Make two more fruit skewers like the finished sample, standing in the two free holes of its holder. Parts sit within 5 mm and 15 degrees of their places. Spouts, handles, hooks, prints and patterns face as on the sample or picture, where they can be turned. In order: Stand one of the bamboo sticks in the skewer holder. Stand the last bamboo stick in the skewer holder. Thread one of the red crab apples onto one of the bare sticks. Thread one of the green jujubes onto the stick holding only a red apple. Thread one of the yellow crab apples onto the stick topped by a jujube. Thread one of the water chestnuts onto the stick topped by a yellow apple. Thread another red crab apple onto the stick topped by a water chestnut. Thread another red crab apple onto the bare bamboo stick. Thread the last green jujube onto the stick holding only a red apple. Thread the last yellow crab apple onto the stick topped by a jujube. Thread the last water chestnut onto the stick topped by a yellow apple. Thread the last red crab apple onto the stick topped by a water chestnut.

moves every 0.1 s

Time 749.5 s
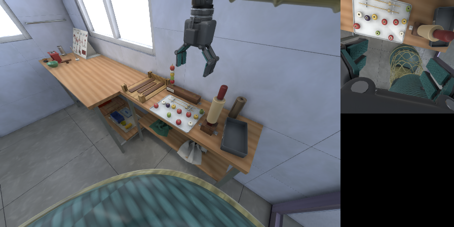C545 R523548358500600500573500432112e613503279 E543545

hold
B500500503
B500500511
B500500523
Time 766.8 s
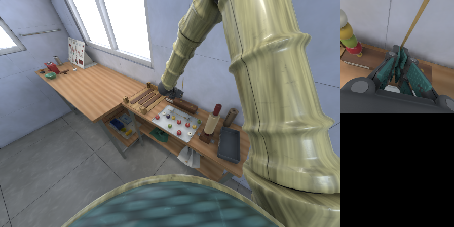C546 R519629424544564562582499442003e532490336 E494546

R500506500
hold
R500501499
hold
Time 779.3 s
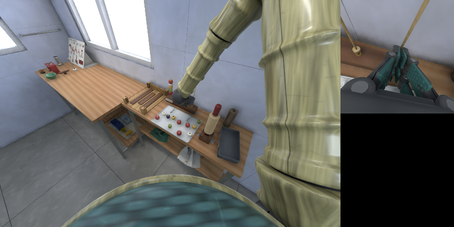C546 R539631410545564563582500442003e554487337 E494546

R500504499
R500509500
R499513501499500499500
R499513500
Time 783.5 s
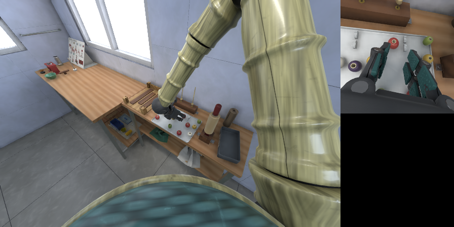C546 R517640383550576541564499424040e544491340 E494546

R514500527500516500500
R512500523501517500500
R509499517501517500500
R506499511500517500500
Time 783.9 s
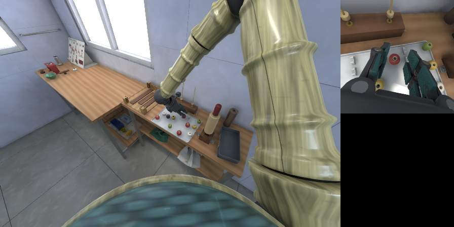C546 R522640393558576530546500411040e547496344 E494546

R502500505500517500500
R500500501500517500500
R500500499500516499500
R500500499500515499500
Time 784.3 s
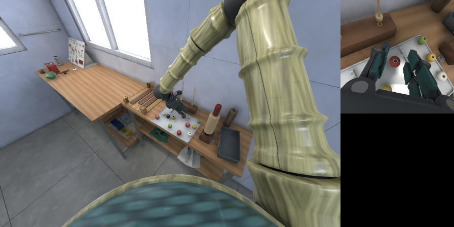C546 R523640395564576512519499402040e548500347 E494546

R500500499500511500500
R500500499500506500500
hold
R499500500
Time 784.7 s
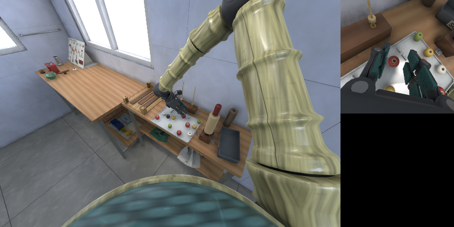C546 R523640394565576505508499400040e547502348 E494546

hold
hold
hold
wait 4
R500503499
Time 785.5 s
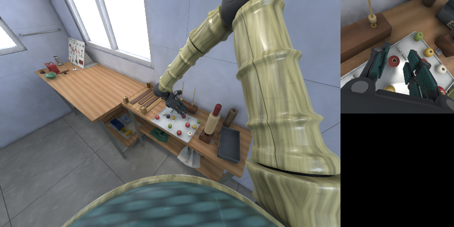C546 R523640394565576505508499400040e547502348 E494546

R502507500501500501500
R505513500
R508518500
R508520501
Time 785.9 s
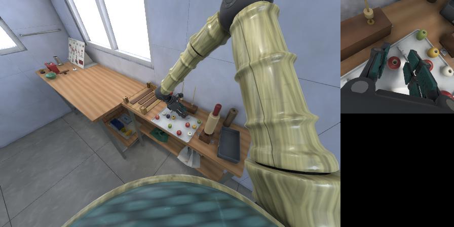C546 R525645394564577505508500400040e548505350 E494546

R507517501
R505511500
R502505500
hold
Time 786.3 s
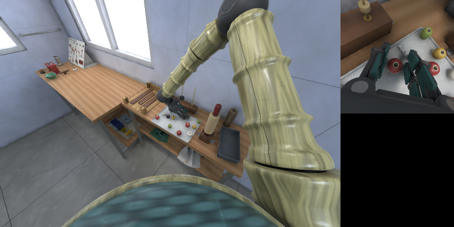C546 R527651395564577505508500400040e548508352 E494546

hold
R500500499500500500487
hold
hold
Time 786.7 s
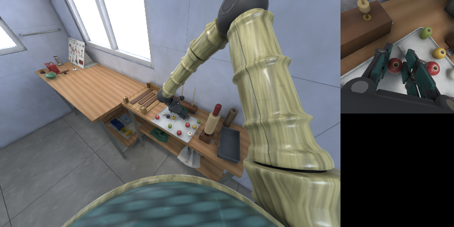C546 R527651395564577505508500400031e548508352 E494546

hold
R500499500
R500495500
R500488500
R499478501
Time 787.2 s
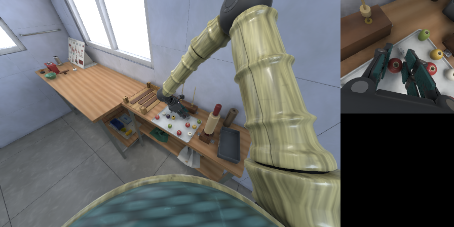C546 R527649394564577505508500400031e549507351 E494546

R498469503
R495462508499497500500e506478486
R493459514499494500500e505477484
R492458519500489500500
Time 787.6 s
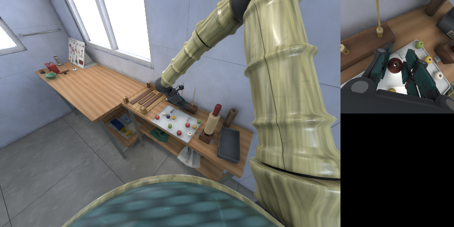C546 R525631399563577509515500401031e552498346 E494546

R491460521501485500500
R490459521501482499500
R489459521500481499500
R490460521500482500500
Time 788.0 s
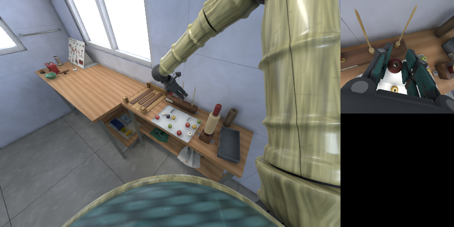C546 R520613409559577526540500408031e556489339 E494546

R491461522500482500500
R492461523500482500500e513484485
R494463525501482500500
R501469527501482500500
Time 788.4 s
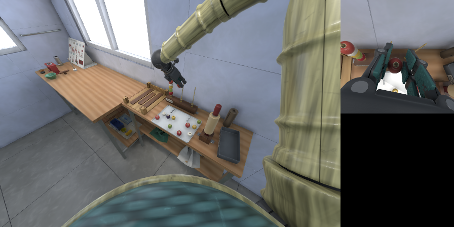C546 R517597419550576541563500423031e562483333 E494546

R508480528500482500500
R511489526500483500500
R511495520501485500500
R508497512501490500500
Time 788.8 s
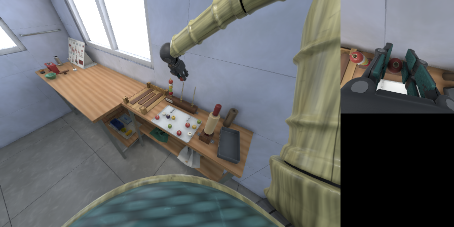C546 R522592429539576551580500440031e573483331 E494546

R505499507500495500500
R503500503
hold
hold
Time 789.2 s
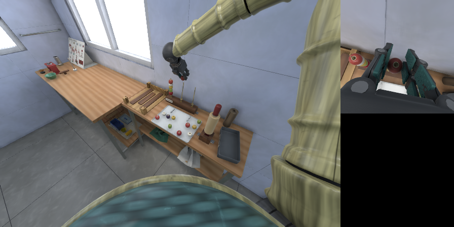C546 R523592431538576552581499442031e576484331 E494546

hold
R500502500500500500504
R502504500
R504507499
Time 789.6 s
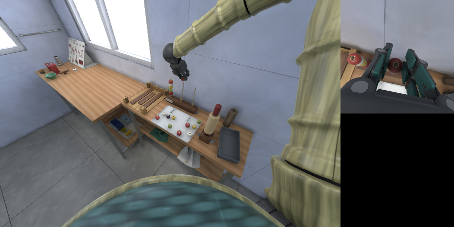C546 R524593431538576552581499442030e576484331 E494546

R503509499501500500500
R502510499
R501509500
R500508500
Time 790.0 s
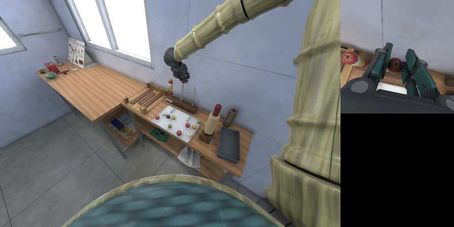C546 R525598430538576553581500442030e576485332 E494546

R500506500
hold
R500501500
hold
hold
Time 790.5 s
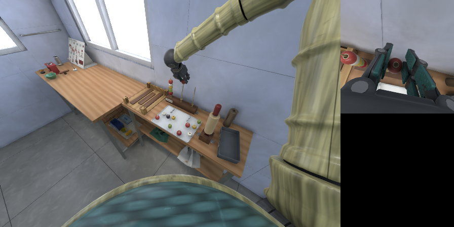C546 R525599430538576553581500442030e575486333 E494546

R500504500
R500510500
R499520500
R499527500
